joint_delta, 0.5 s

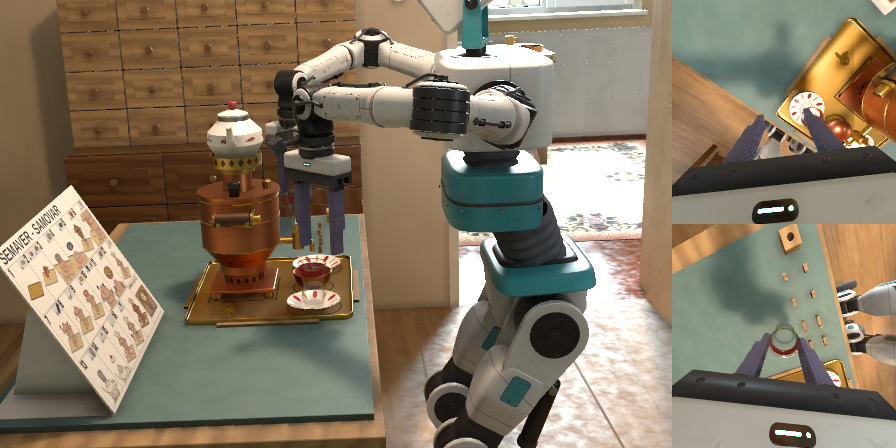R joints 108 46 -111 103 -80 80 -6, 462 -225 132, 0 -1 -100, -87 50 -1, 52. L joints 117 63 -112 119 101 -86 -82, 391 283 166, 0 0 -100, 71 -70 0, 72. Torso joints 330. Base. Camera 328 1913 675, 2 -96 -28, -100 -1 -4

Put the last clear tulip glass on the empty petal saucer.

R505416520517521494597494 L501500501500501499500500 T499 B500500500
